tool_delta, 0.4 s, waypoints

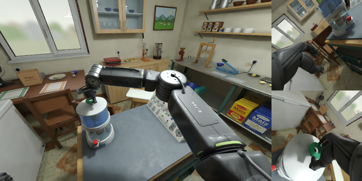R -243 342 435, 0 100 0, -75 0 66, 28, tips 13 12 91, 13 68 91, 5 38 53, -9 35 47, -18 35 42. L -492 510 119, -1 95 31, 3 31 -95, 36, tips 12 -15 104, 20 -63 105, 5 -64 106, -8 -34 56, -18 -33 50. Base. Head -26 32. Camera 668, 0 53 85, 100 0 0

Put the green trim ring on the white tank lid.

R500500512500500500485t500508498i501491498m500500500r500500500l500500500 L500500500500500500501t500500500r500500500l500499499 B500500500 E500500
